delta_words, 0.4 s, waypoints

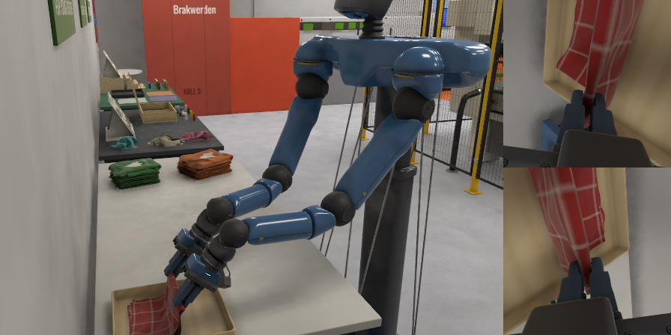R -228 694 1170, -62 76 -19, -73 -65 -22, 12. L -183 696 1028, -62 76 -19, 73 64 22, 11. Base. Camera 800, 0 31 95, 100 0 0

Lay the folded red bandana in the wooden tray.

R right 25 down 29 away 8 tipaway 2 tipright 7 close 4 L right 24 down 28 away 7 tipaway 2 tipright 7 close 5 B500500500
